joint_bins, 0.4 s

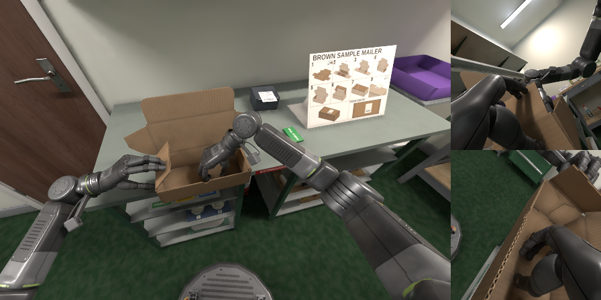R joints 60 13 -59 86 82 -81 -48, 420 60 858, 1 0 -100, -33 95 0, 29, tips 15 25 124, 24 69 125, 6 69 125, -10 40 66, -21 39 60. L joints -8 39 12 108 137 -67 -82, 356 221 938, 29 -84 -47, -16 44 -88, 84, tips 15 3 124, 24 -97 125, 6 -96 125, -10 -40 66, -21 -39 59. Torso joints 270. Base. Head 3 45. Camera 99 6 1358, 66 4 -75, 6 -100 0

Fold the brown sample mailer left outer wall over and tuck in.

128 128 128 128 128 128 128 84 127 128 129 127 128 128 128 128 128 128 128 128 128 128 128 128 128 128 128 128 129 128 226 128 128 128 128 129 128 128 128 128 128 128 128 128 128 128 128 128 128 128 128 128
